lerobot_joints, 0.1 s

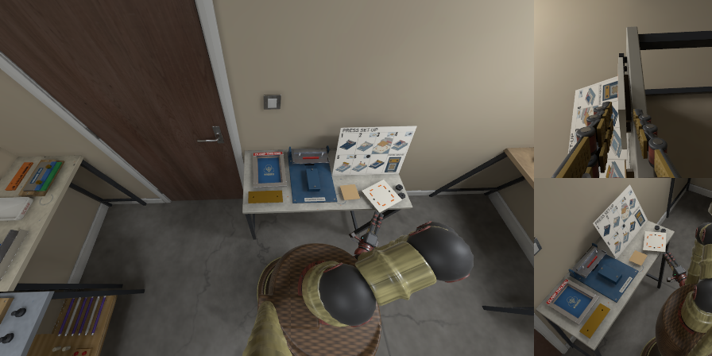R joints 65 69 56 73 -37 -104 80, 394 -397 866, 87 -49 0, 0 0 -100, 30. Torso joints 424. Base. Camera 40 188 1898, 49 2 -87, 5 -100 0
{"j1.pos": 64.9, "j2.pos": 68.7, "j3.pos": 55.8, "j4.pos": 73.0, "j5.pos": -36.7, "j6.pos": -104.2, "j7.pos": 79.7, "grip.pos": 23, "t1.pos": 424.0, "forward.pos": 0.0, "left.pos": 0.0, "turn_left.pos": 0.0}

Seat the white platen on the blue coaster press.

{"j1.pos": 64.0, "j2.pos": 69.0, "j3.pos": 54.8, "j4.pos": 71.9, "j5.pos": -36.2, "j6.pos": -103.5, "j7.pos": 80.7, "grip.pos": 23, "t1.pos": 424.0, "forward.pos": 0.0, "left.pos": 0.1, "turn_left.pos": 0.0}
